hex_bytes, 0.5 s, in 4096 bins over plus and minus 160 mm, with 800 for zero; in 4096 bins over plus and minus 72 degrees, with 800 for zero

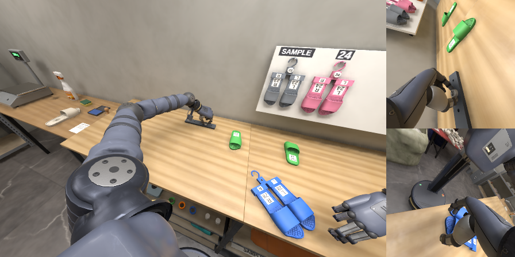R 438 460 101, -4 99 10, -92 0 -38, 61, tips 15 8 124, 23 85 125, 6 85 125, -10 40 66, -21 39 60. L 84 509 669, 4 94 34, -99 0 11, 9, tips 15 -30 124, 15 -64 126, 6 -43 74, -10 -40 66, -22 -39 60. Base. Head 48 40. Camera 536, 0 64 77, 100 0 0

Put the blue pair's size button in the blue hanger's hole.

8008008008008008005B6800800800800800800800800800800800800800800800803803801800800800FFF80C7787DA80C8667DB8008007C78018007C28068017D3800800800800800
